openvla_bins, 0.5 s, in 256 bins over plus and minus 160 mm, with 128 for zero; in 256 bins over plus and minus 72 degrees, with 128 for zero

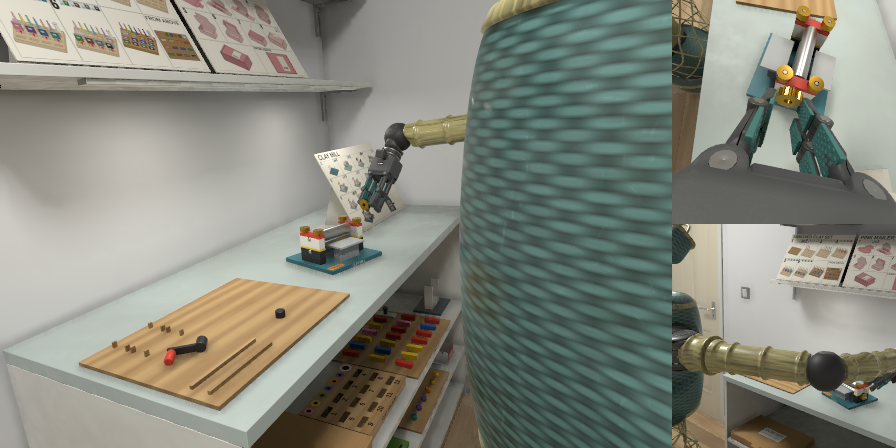R 101 -62 1307, -39 88 -28, -73 -11 68, 30. Base. Camera 395, -7 -97 -24

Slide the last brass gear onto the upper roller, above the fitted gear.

122 145 136 124 130 133 46 128 128 128
